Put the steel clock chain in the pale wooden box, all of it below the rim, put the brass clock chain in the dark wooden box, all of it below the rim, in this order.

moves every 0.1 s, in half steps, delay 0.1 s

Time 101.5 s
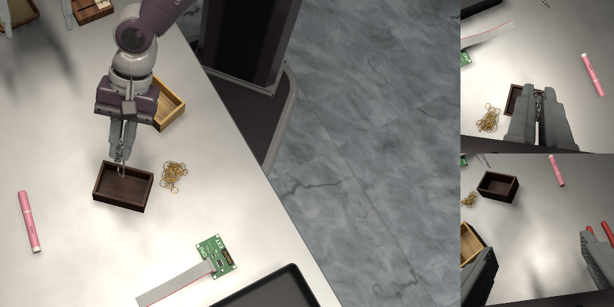C567 R446802428512574433402497479094e457693474 L486804370489582444402500519011e540715433

hold
hold
L504498509498502501500
L508500519498504501500
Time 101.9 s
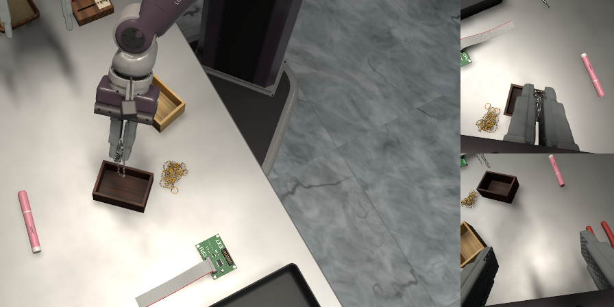C567 R446802428512574433402497479094e457693474 L486804370489582444402500519011e540715433

L514504536498508501500
L518508550498510501500
L523512568497514499500
L525516582497518499500e529486541
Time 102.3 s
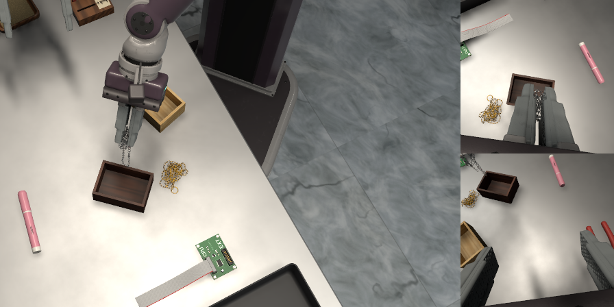C567 R446802428513574433402497479094e457693474 L489806381484581444404500527011e545714439

L527518590497520502500e528486544
Re497500499 L529518591497520502500e526482540
L529518591498520501500
R503498501 L525518586498520501500
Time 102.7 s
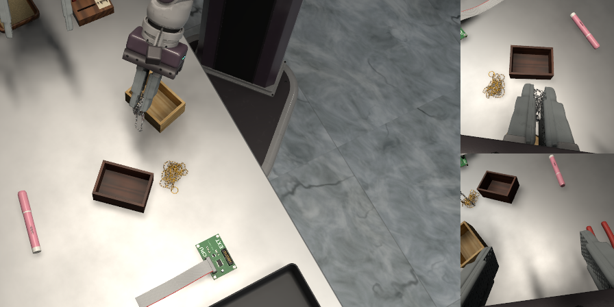C567 R446802428513574433402497479094e456693474 L494809398476579444408500539011e550711446

L522516574498518501500
L519512559498514501500
L513506539500510500500
L508504523500506500500
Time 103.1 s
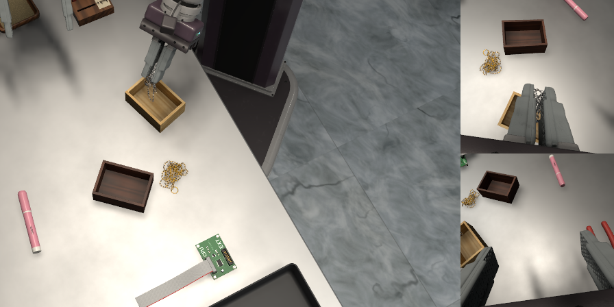C567 R446802428513574433402497479094e457693474 L498812413469578446413500549011e553709453

hold
L504500502
L503498501
hold
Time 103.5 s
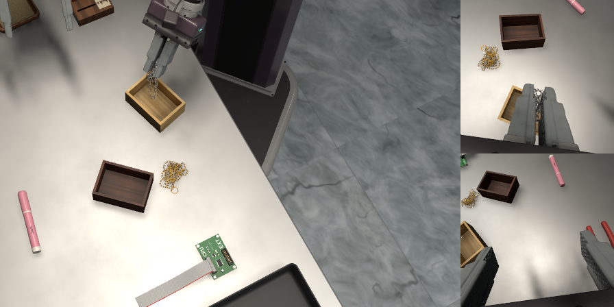C567 R446802428512574433402497479094e457693474 L498813415469578447414500551011e553708454

hold
hold
hold
hold
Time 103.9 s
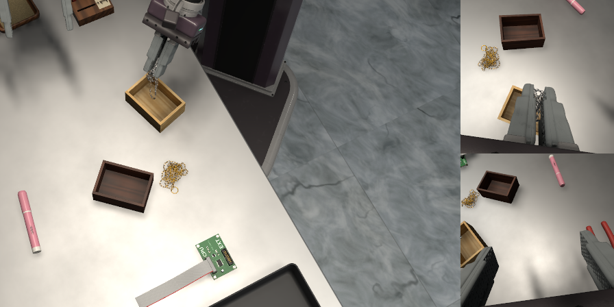C567 R446802428512574433402497479094e457693474 L498813415469578447414500551011e553708454

hold
hold
hold
hold
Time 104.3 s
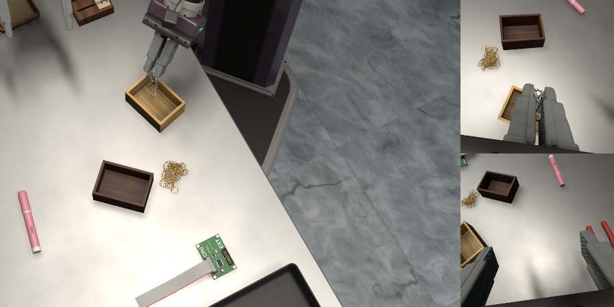C567 R446802428512574433402497479094e457693474 L498813415469578447414500551011e553708454

hold
hold
hold
hold
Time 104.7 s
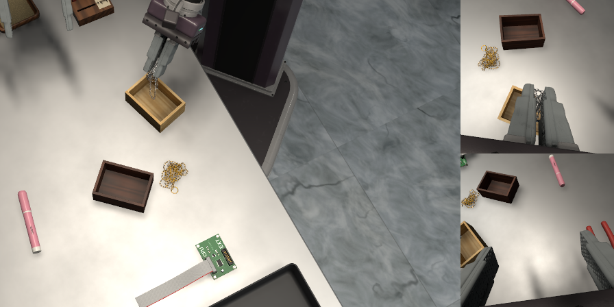C567 R446802428512574433402497479094e457693474 L498813415469578447414500551011e553708454

hold
hold
hold
hold
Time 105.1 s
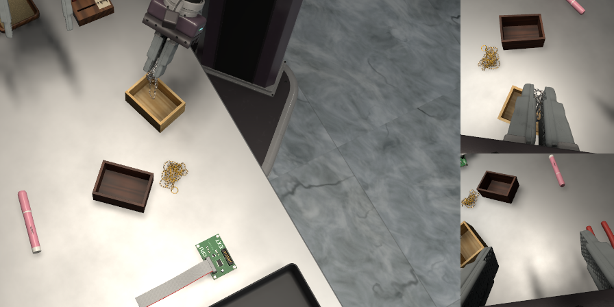C567 R446802428512574433402497479094e457693474 L498813415469578447414500551011e553708454

hold
hold
hold
hold
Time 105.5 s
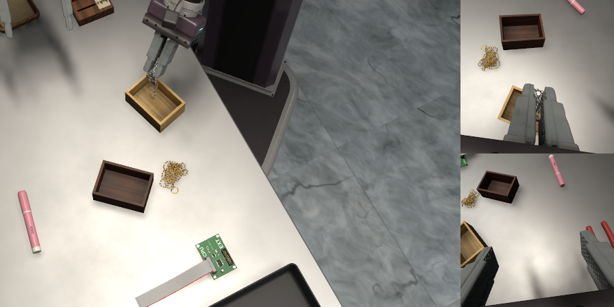C567 R446802428512574433402497479094e457693474 L498813415469578447414500551011e553708454

hold
hold
L500498500
hold
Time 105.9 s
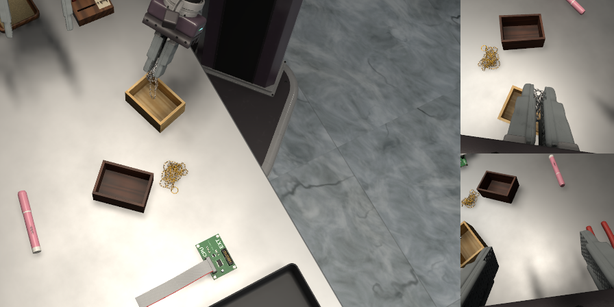C567 R446802428512574433402497479094e457693474 L498813415469578447414500551011e553708454

hold
L503512501498502501500
L504526502
L504546502
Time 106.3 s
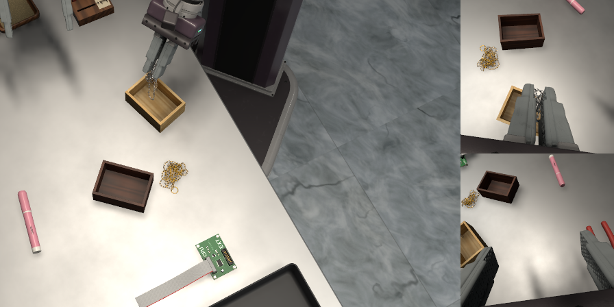C567 R446802428512574433402497479094e457693474 L498815415468578446414500551011e552709454

L501562502
L502570503501502502500
L502570503
L509570506
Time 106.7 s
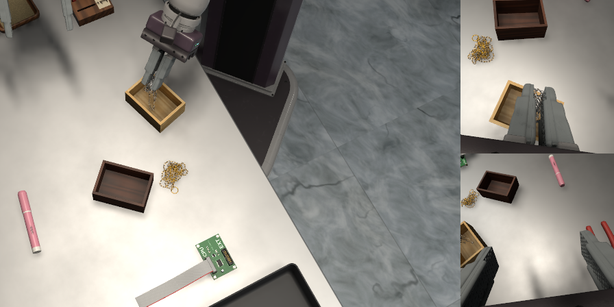C567 R446802428512574433402497479094e457693474 L497827415468577446414500551011e545717453

L504492502500500500500
hold
hold
hold
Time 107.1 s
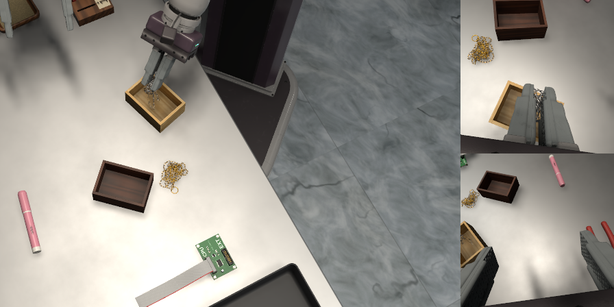C567 R446802428512574433402497479094e457693474 L498826415468577446414500551011e545718452

hold
hold
hold
hold
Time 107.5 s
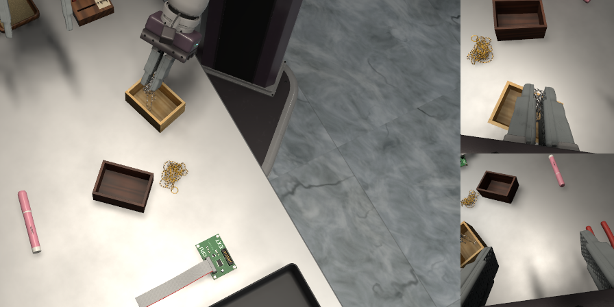C567 R446802428512574433402497479094e457693474 L497826415468577446414500551011e545718452

hold
hold
hold
hold
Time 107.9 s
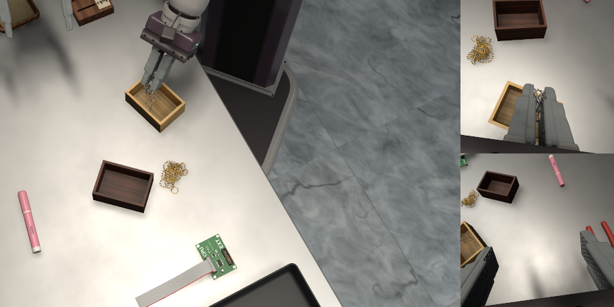C567 R446802428512574433402497479094e457693474 L497826415468577446414500551011e545718452

hold
hold
hold
hold
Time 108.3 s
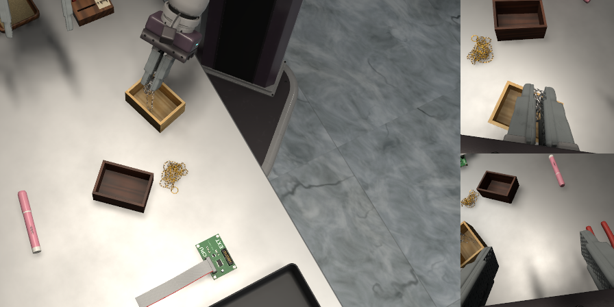C567 R446802428512574433402497479094e457693474 L497826415468577446414500551011e545718452

hold
hold
hold
hold
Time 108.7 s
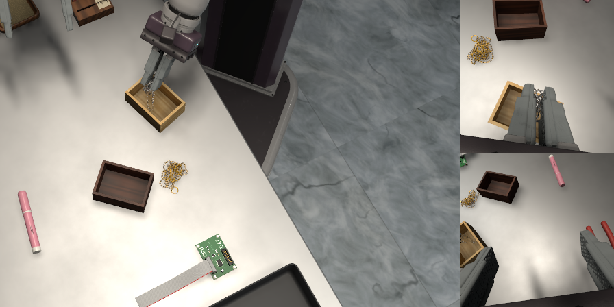C567 R446802428512574433402497479094e457693474 L497826415468577446414500551011e545718452

hold
hold
hold
hold
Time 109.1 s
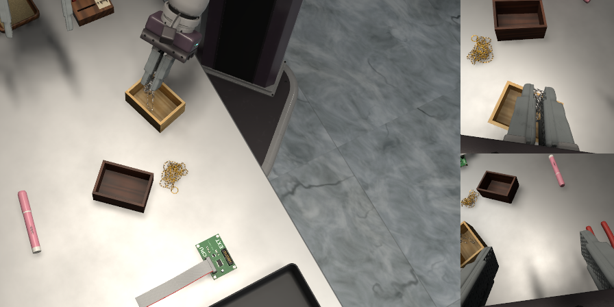C567 R446802428512574433402497479094e457693474 L497826415468577446414500551011e545718452

hold
hold
hold
hold
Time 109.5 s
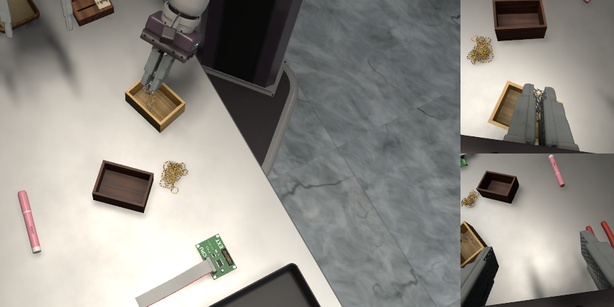C567 R446802428512574433402497479094e457693474 L497826415468577446414500551011e545718452

hold
hold
hold
hold
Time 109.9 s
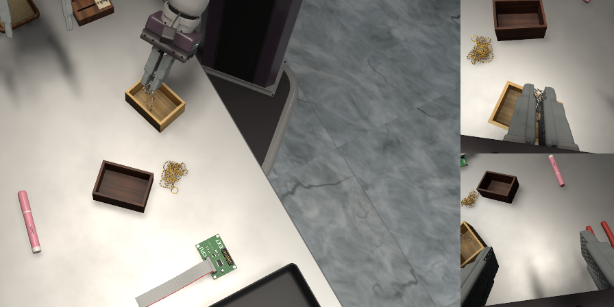C567 R446802428512574433402497479094e457693474 L497826415468577446414500551011e545718452

hold
L506506501508506495500
L506514501515510490500
L504518502522512486500
L504522502524514482500
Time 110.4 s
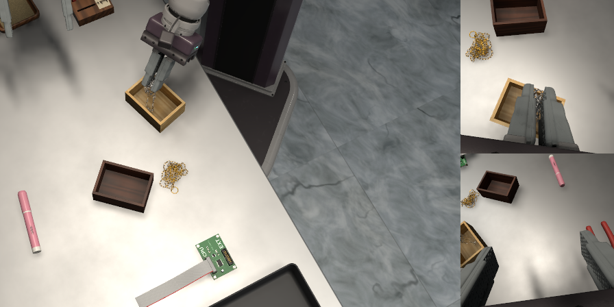C567 R446802428512574433402497479094e457693474 L498828415469583453416500555010e544716449

L506526501524516482500
L506528501521514484500
L504534502513508491500e469512475
L504538502505502497505
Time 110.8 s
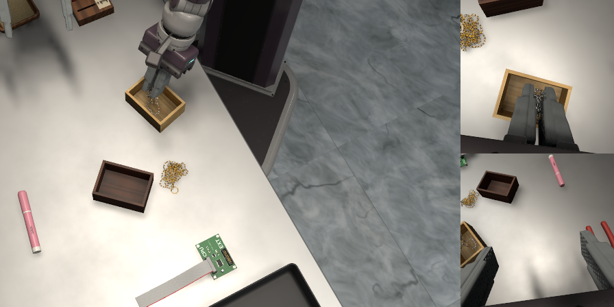C567 R446802428512574433402497479094e457693474 L498834416476592470422500563010e537717442

L503540501
L503540501
L503536501
L501528502499500503518
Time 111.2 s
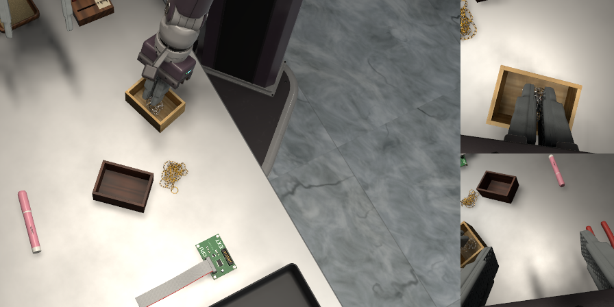C567 R446802428512574433402497479094e457693474 L499843416477593471422500563010e536723442

L501516502
L503504501500500500500
hold
hold
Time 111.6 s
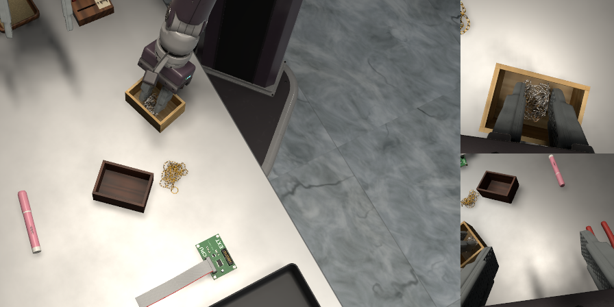C567 R446802428512574433402497479094e457693474 L499847416477593471422500563028e536727442

hold
hold
hold
hold
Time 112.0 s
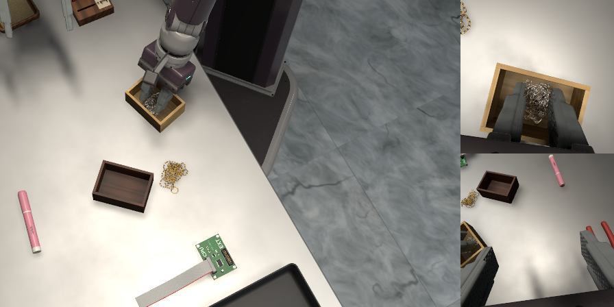C567 R446802428512574433402497479094e457693474 L499847416477593471422500563028e536727442

hold
hold
hold
hold
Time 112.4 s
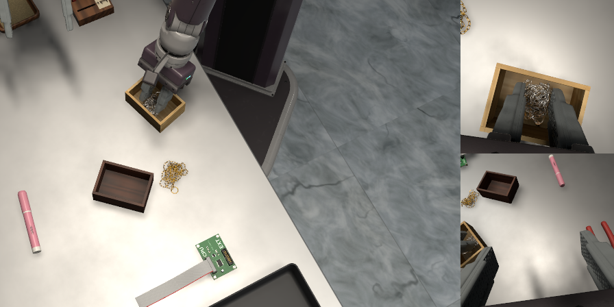C567 R446802428512574433402497479094e457693474 L499847416477593471422500563028e536727442

hold
hold
hold
hold
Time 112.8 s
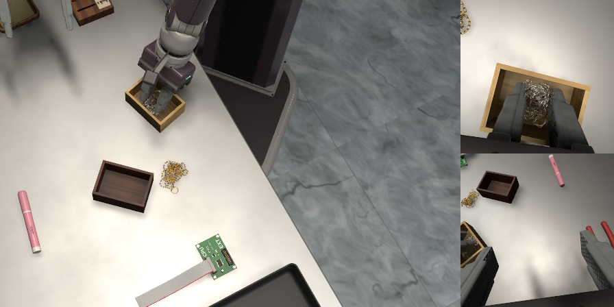C567 R446802428512574433402497479094e457693474 L499847416477593471422500563028e536727442

hold
hold
hold
hold
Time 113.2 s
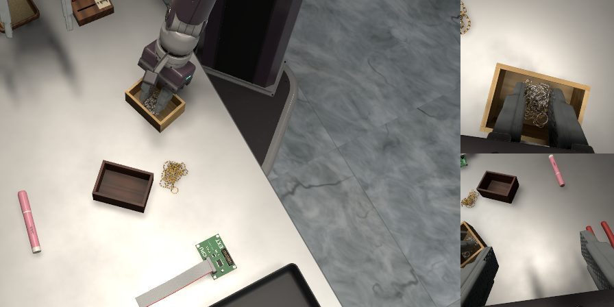C567 R446802428512574433402497479094e457693474 L499847416477593471422500563028e536727442

hold
hold
hold
hold
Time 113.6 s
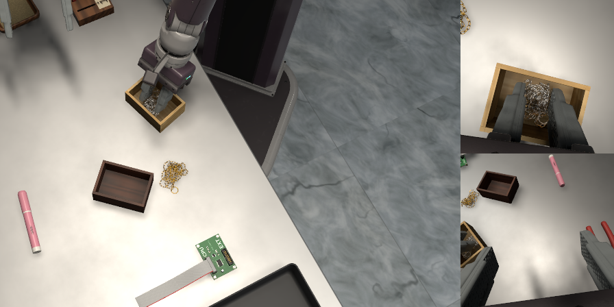C567 R446802428512574433402497479094e457693474 L499847416477593471422500563028e536727442

hold
hold
hold
hold
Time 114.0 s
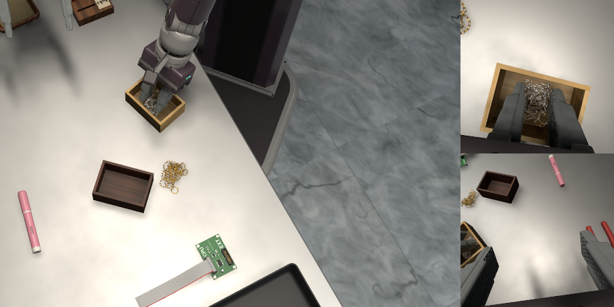C567 R446802428512574433402497479094e457693474 L499847416477593471422500563028e536727442

hold
hold
hold
hold
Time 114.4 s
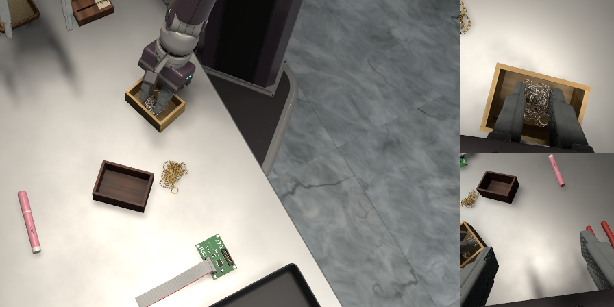C567 R446802428512574433402497479094e457693474 L499847416477593471422500563028e536727442

hold
hold
hold
hold
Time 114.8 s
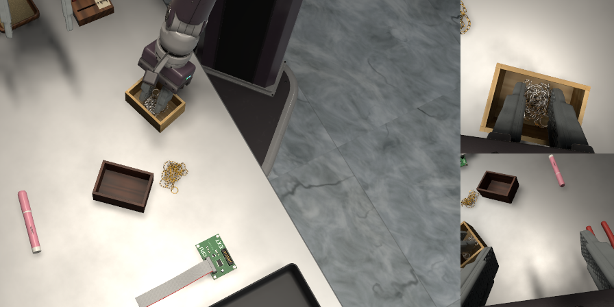C567 R446802428512574433402497479094e457693474 L499847416477593471422500563028e536727442

hold
hold
hold
hold
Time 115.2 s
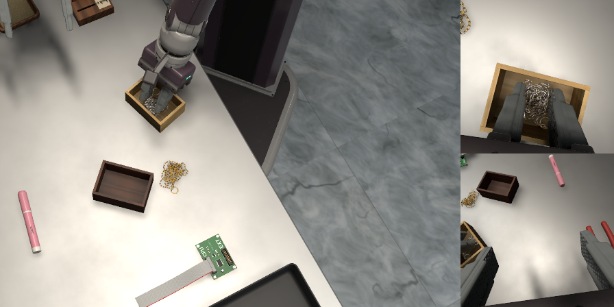C567 R446802428512574433402497479094e457693474 L499847416477593471422500563028e536727442

hold
hold
hold
hold
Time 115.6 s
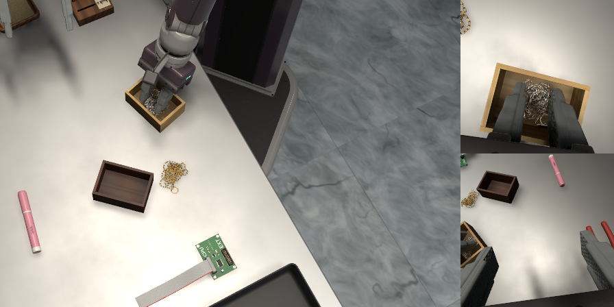C567 R446802428512574433402497479094e457693474 L499847416477593471422500563028e536727442

hold
hold
hold
hold
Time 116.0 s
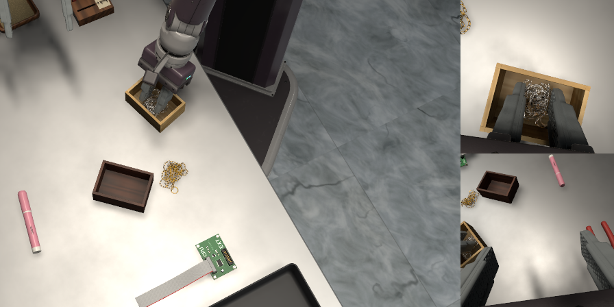C567 R446802428512574433402497479094e457693474 L499847416477593471422500563028e536727442

hold
hold
hold
hold
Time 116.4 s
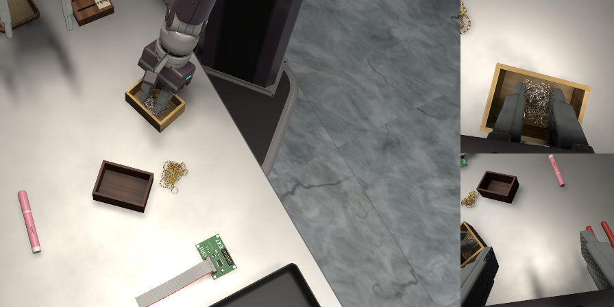C567 R446802428512574433402497479094e457693474 L499847416477593471422500563028e536727442

hold
hold
hold
hold
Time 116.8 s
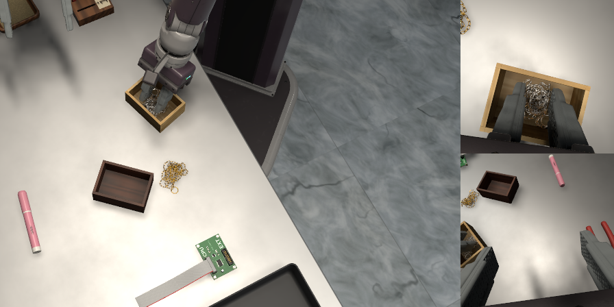C567 R446802428512574433402497479094e457693474 L499847416477593471422500563028e536727442

hold
hold
hold
hold
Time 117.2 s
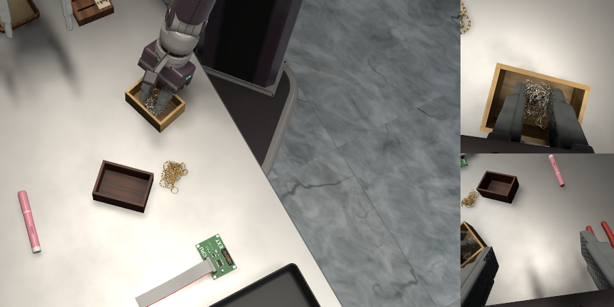C567 R446802428512574433402497479094e457693474 L499847416477593471422500563028e536727442

hold
hold
hold
hold
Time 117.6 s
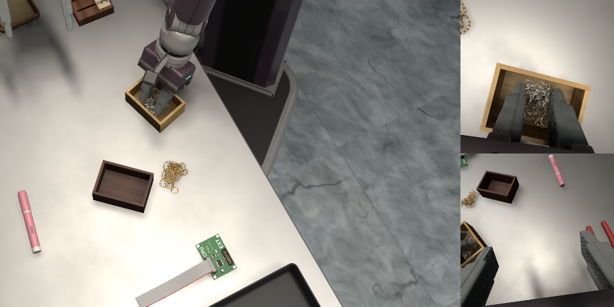C567 R446802428512574433402497479094e457693474 L499847416477593471422500563028e536727442

hold
hold
hold
hold
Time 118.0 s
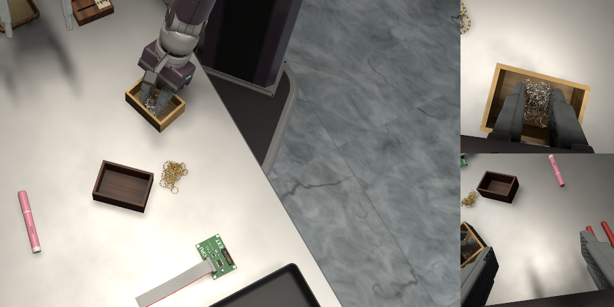C567 R446802428512574433402497479094e457693474 L499847416477593471422500563028e536727442

hold
hold
hold
hold
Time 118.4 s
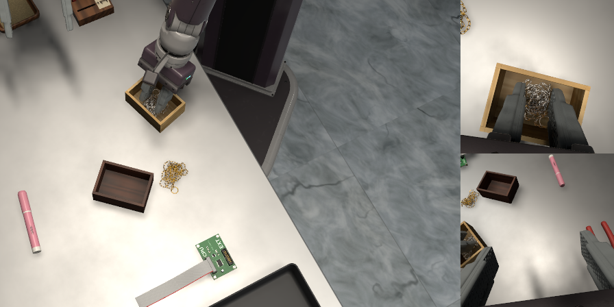C567 R446802428512574433402497479094e457693474 L499847416477593471422500563028e536727442

hold
hold
hold
hold
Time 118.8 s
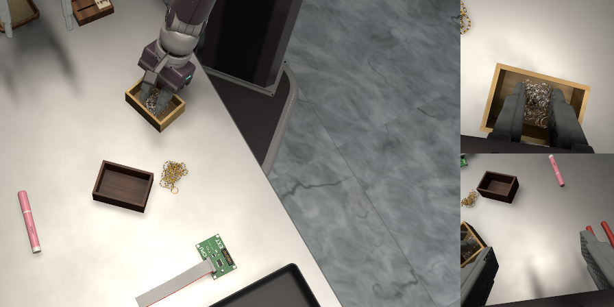C567 R446802428512574433402497479094e457693474 L499847416477593471422500563028e536727442

hold
hold
hold
hold
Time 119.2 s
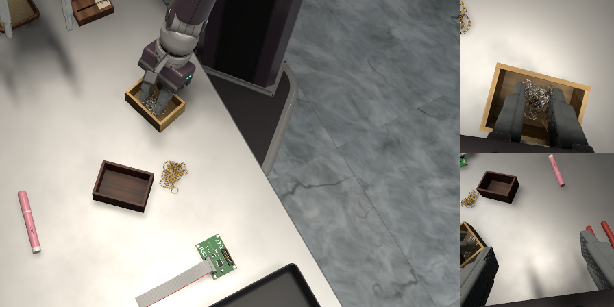C567 R446802428512574433402497479094e457693474 L499847416477593471422500563028e536727442

hold
hold
hold
hold
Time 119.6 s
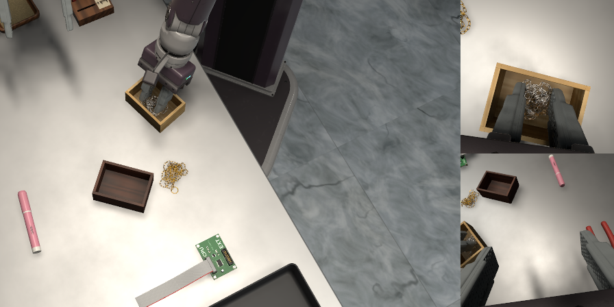C567 R446802428512574433402497479094e457693474 L499847416477593471422500563028e536727442

hold
hold
hold
hold
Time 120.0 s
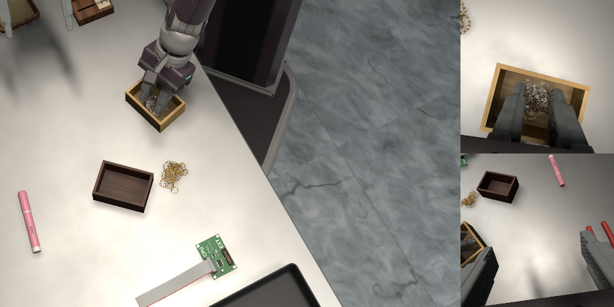C567 R446802428512574433402497479094e457693474 L499847416477593471422500563028e536727442

hold
hold
hold
hold
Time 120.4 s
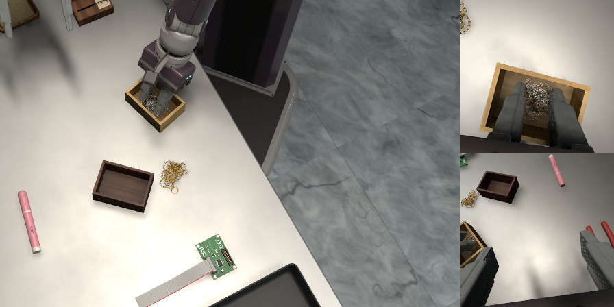C567 R446802428512574433402497479094e457693474 L499847416477593471422500563028e536727442

hold
hold
hold
hold
